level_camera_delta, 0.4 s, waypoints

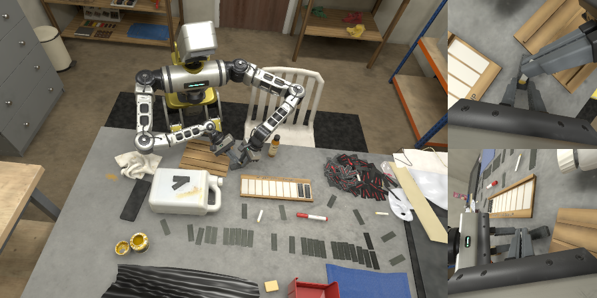R 106 1084 726, 66 61 -45, -75 61 -26, 1. L 142 1117 735, -32 94 -11, -33 0 94, 23. Base. Camera 1848, 4 81 59, 100 -4 0

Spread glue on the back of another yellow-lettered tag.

R502503501501499500499 L500501500500500500477 B500500500
